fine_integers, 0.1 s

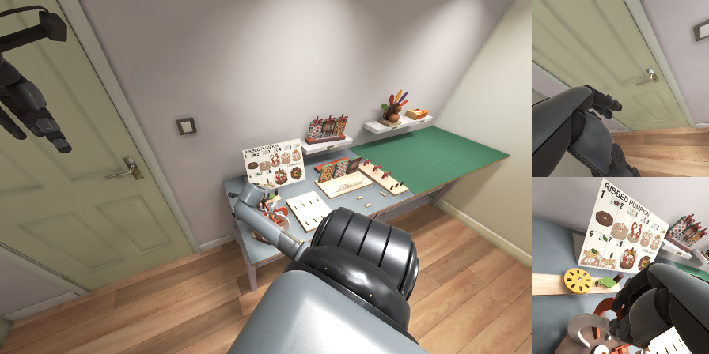R 446 -498 177, 2 -6 -100, 30 -95 7, 12, tips 17 33 123, 25 62 125, 6 61 125, -13 41 60. L 589 -79 660, 0 0 -100, -100 0 0, 96, tips 17 13 122, 29 -106 123, 6 -107 125, -18 -107 121. Camera 100 -68 814, 44 -62 -65, -81 -59 0
44646,-49821,17750,30410,4684,184,1174,1657,3342,12287,2489,6219,12451,560,6113,12452,-1335,4139,6021,58856,-7877,66039,22213,-22210,-6,9600,1686,1263,12196,2906,-10597,12349,560,-10689,12459,-1799,-10703,12099

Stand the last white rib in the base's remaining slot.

42392,-52304,19230,30361,5909,99,3264,1657,2042,12387,2588,7419,12451,560,7313,12452,-1335,4039,6521,58824,-7886,66038,22215,-22214,-3,9600,1684,1263,12196,2906,-10597,12349,560,-10689,12459,-1799,-10703,12099
